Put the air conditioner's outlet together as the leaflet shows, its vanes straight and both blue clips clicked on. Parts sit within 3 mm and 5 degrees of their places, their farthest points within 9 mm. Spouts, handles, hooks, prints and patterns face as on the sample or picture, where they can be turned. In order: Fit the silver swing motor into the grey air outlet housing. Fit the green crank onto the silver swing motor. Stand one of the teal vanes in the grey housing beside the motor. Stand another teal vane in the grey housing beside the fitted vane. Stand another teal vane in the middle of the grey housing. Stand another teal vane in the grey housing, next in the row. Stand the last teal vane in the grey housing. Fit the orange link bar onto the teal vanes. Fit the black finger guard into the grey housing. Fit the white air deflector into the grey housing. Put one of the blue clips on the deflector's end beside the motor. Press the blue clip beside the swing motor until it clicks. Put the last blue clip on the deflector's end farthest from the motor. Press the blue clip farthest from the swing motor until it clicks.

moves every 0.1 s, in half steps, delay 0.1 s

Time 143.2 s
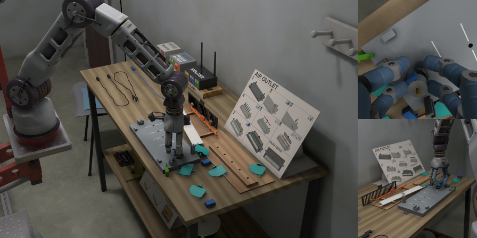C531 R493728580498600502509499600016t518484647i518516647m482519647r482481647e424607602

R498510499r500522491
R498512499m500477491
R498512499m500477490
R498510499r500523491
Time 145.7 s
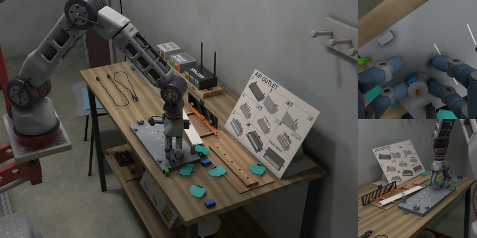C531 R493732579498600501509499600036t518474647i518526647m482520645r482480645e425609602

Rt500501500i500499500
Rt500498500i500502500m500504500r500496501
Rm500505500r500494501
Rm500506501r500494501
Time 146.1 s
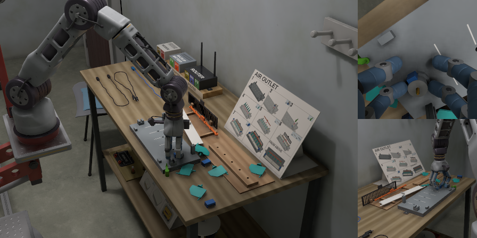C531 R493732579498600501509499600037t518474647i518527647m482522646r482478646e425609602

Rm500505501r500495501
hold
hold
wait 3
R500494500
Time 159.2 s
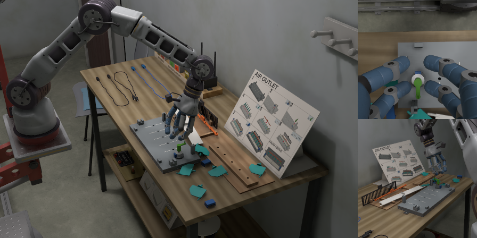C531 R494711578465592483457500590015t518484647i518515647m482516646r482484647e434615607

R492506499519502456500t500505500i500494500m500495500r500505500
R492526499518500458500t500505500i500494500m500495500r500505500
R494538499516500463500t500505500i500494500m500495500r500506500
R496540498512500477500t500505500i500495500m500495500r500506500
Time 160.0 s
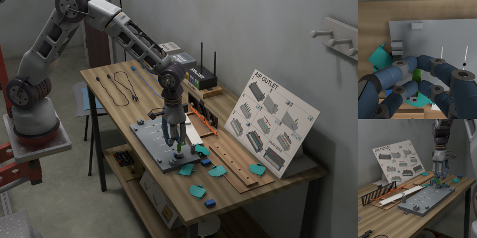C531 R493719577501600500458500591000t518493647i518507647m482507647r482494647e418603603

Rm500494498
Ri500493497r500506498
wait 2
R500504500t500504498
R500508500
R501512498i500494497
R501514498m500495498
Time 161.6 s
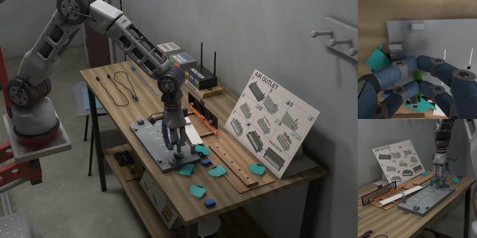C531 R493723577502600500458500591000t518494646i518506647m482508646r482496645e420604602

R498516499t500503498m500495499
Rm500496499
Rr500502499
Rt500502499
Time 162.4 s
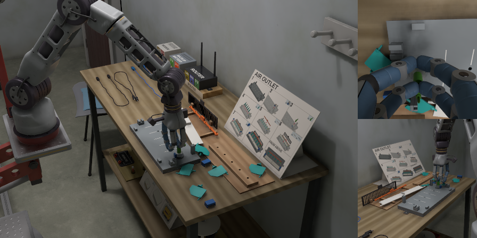C531 R493724577502600501458500591000t518493646i518506646m482507645r482495644e420605602

hold
hold
R501508498r500501500
R501502498m500498500
R499490497
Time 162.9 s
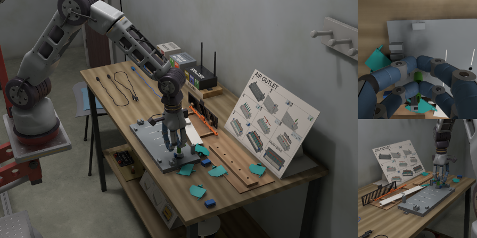C531 R493724577502600501458500591000t518493646i518506646m482507645r482495645e421605602

R498476499
R500470500r500502499
R502474501m500497499
R500486500
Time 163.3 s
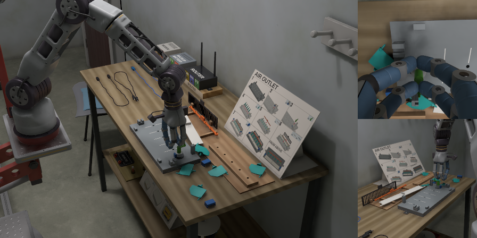C531 R493720577501600500458500591000t518493646i518506646m482508645r482494645e419604602

hold
Rr500503499
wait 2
Rt500499500i500501500m500500501r500499501
Rt500481506i500518506m500517506r500482506
Rt500457507i500540507m500540507r500459507
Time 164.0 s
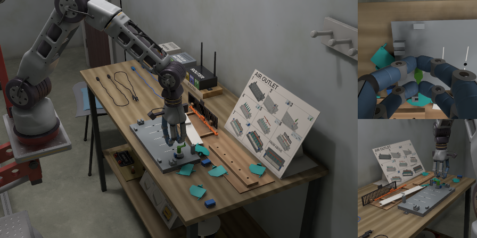C531 R493718577501600500458500591000t518493646i518506646m482508646r482494646e418603603

Rt500441502i500562502m500553504r500438502
Rt500450495i500549497m500552496r500453498
Ri500535493m500535493r500465493
Rt500488495i500516494
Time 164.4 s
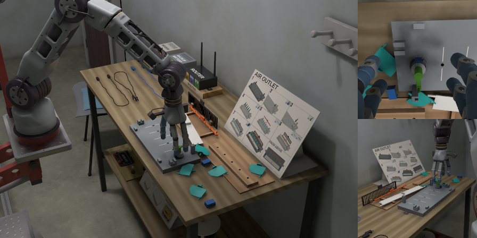C531 R493718577501600500458500591107t518437651i518560653m482556652r482440652e418603603

Rt500496498i500508497r500491497
hold
hold
R502498501499498502500t500509500i500496500m500497500r500504500
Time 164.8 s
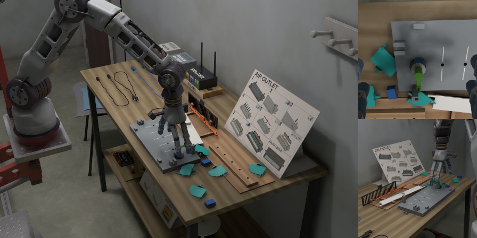C531 R493718577501600500458500591126t518425646i518575647m482574647r482425647e418603603

R504496502497496503500t500513501i500492500m500492500r500508500
R507496505496492505500t500513500i500489499m500489500r500511500
R510494507493488506500t500509500i500490499m500489500r500510499
R513496510492486508500t500506499i500491499m500490499r500510499
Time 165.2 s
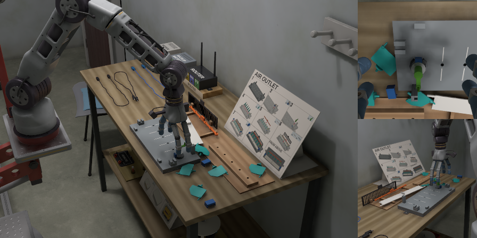C531 R494717577499600499455501589114t518437647i518567647m482567647r482433647e419603603

R512496512491484507500t500505500i500491500m500490500r500510500
R515500511491484507500t500504500i500490500m500489500r500511500
R515500511490484509500t500505500i500489500m500489500r500511500
R515502511492484509500t500506500i500488500m500488498r500511499
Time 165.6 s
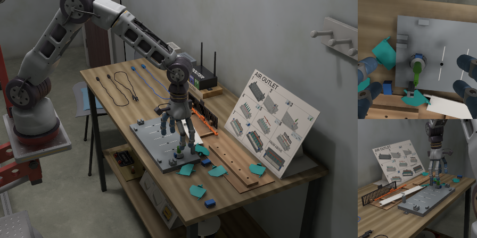C531 R496717579495600492446504584096t518444647i518556647m482555647r482445647e422605606

R514502513492484509500t500507500i500488496m500488494r500511495
R516504513490484509500t500508500i500488491m500489490r500512490
R516504513490484509500t500508499i500489487m500489487r500512487
R516504513491484507500t500508495i500490487m500490489r500511488
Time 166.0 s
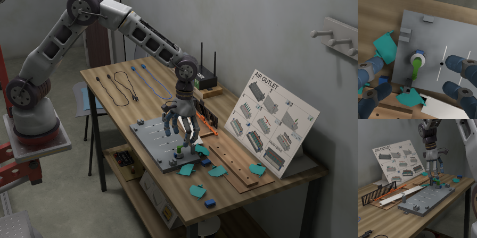C531 R499717581490598485437505577073t518452647i518540643m482539641r482460642e426608609

R517506512492484508500t500508492i500490492m500490494r500510493
R516504513490484509500t500509488i500490496m500490497r500510497
R517506512490484509500t500510488i500490499m500490499r500510499
R516506513490484509500t500510492i500490500m500489500r500511500
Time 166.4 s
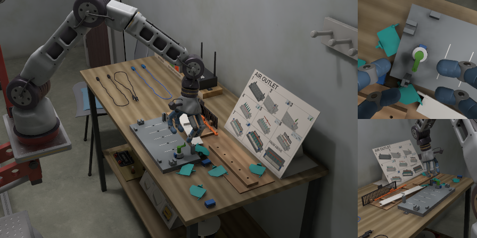C531 R502718584486596477428506569049t518463639i518528631m482527631r482473631e430610612

R516508513492484508500t500508496i500495500m500495500r500505500
R516508513492482508500t500507499i500495500m500495500r500505500
R516510513490482509500t500506500i500495500m500496500r500504500
R516510513490484509500t500506500
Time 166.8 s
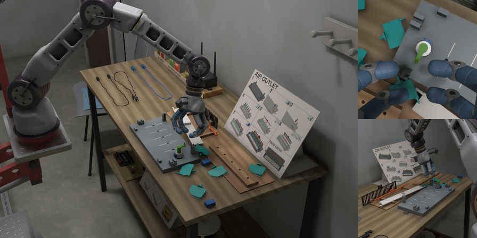C531 R505719586484594469420506560030t518474631i518519631m482518631r482481631e434614615

R516510513490484509500t500506500
R515508511492484509500t500506500
R516510513491484507500t500505500
R517512512491484507500t500501499i500498499m500499499r500501499
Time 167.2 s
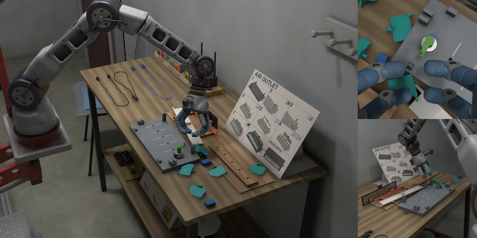C531 R508721589483590461413505550018t518481631i518515631m482515631r482485631e437617619

R514512513490484509500t500502498i500495497m500495497r500505497
R512514512492484509500t500502500i500500499m500500499r500500499
R514514513492484508500i500501501m500501501r500499501
R511514509492484508500
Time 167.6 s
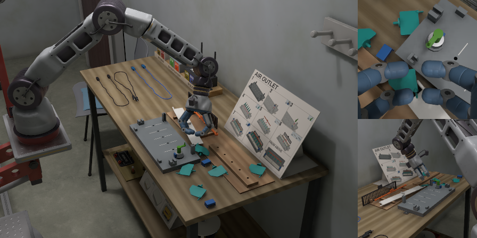C531 R511724591482586453408503539012t518484630i518512629m482512629r482488629e441621622

R509514508491486507500i500502501m500502501
R507512505493490506500i500501500m500501500
R506508502497494503500
R502504501
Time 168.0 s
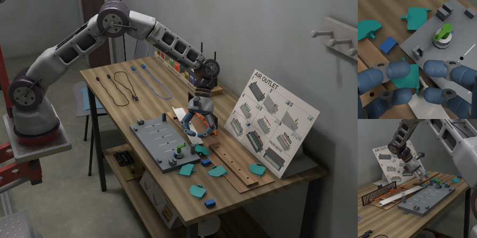C531 R513726593483583447405500530014t518485631i518515631m482515631r482485631e443624625

hold
hold
hold
R500510500495498502500
R499520502489498504500
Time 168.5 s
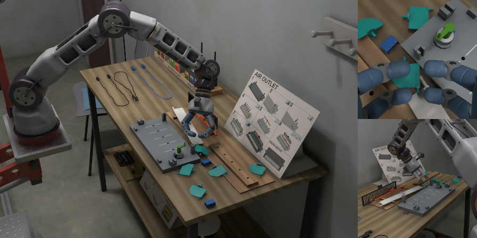C531 R513727593484583446404500529014t518485631i518515631m482515631r482485631e444625625

R500534504488498503500
R501536503490500502500
R500530500
R500516500
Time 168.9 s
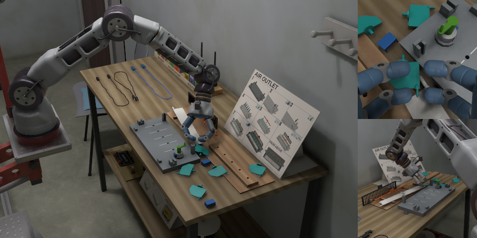C531 R513732593482578440404500528014t518485631i518515631m482515631r482485631e447629627

hold
R500504500
hold
hold
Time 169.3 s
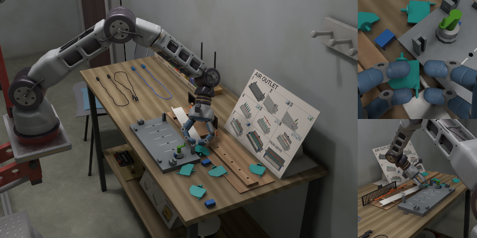C531 R513734593482578440404500528014t518485631i518515631m482515630r482485631e448631628

Rt500501500i500499500r500501500
Rt500504500i500496500m500496500r500505500
Rt500505500i500495500m500495500
Rt500505500i500495500r500505500
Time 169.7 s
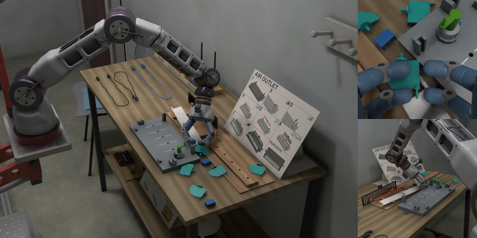C531 R513734593482578440404500528012t518486631i518514631m482514630r482486631e448631627

Rt500504500i500495500m500495501r500506500
Rt500504500i500495500m500495500r500505500
Ri500495500m500495500r500505500
Rt500504500i500496500m500498500r500501500
